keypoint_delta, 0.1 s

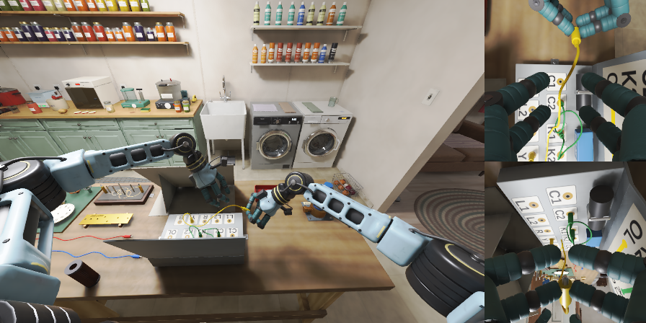R 25 498 360, -66 75 5, -9 -1 -100, 5, tips 19 -11 109, 19 10 109, -19 11 109, -19 -11 109. L -69 427 381, 48 87 -13, 1 -16 -99, 28, tips 19 22 131, 19 -22 131, -19 -22 131, -19 22 131. Base. Camera 674, 0 59 81, 100 0 0

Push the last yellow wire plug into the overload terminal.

R500500500t500500500i500500499m500490493r500509493 L527504486539474510534476500t500500500i500499500m500500500r500500500 B500500500
